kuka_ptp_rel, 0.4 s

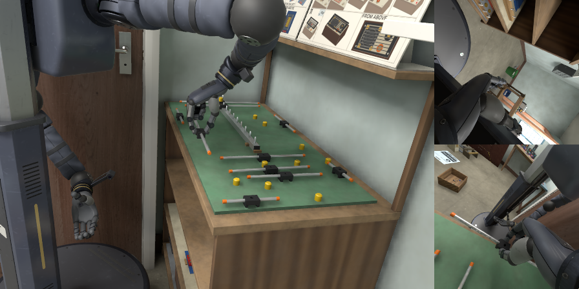R joints 71 94 -96 129 112 -79 -109, 219 -335 889, 0 0 -100, -72 69 0, 7, tips 15 31 124, 16 62 125, 7 43 70, -10 40 62, -21 40 56. L joints -6 4 -58 43 104 -70 12, -1 -103 621, -67 -57 48, 5 61 79, 96, tips 15 12 123, 21 -106 124, 4 -106 125, -13 -107 122, -28 -104 102. Torso joints 695. Base. Camera -488 -865 1217, 77 51 -38, 58 -81 9

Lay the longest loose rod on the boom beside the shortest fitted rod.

R: PTP_REL {A1 1.27, A2 -7.81, A3 3.97, A4 -6.44, A5 4.67, A6 6.34, A7 15.48}
R: GRIP(0.0)
R: SET_middle({middle_x 0.1, middle_y 0.1, middle_z -2.7})
R: SET_ring({ring_x 0.0, ring_y -0.1, ring_z -1.3})
R: SET_little({little_x -0.1, little_y 0.6, little_z -2.8})
L: PTP_REL {A1 -0.07, A2 0.05, A3 -0.01, A4 0.07, A5 -0.02, A6 0.06, A7 -0.09}
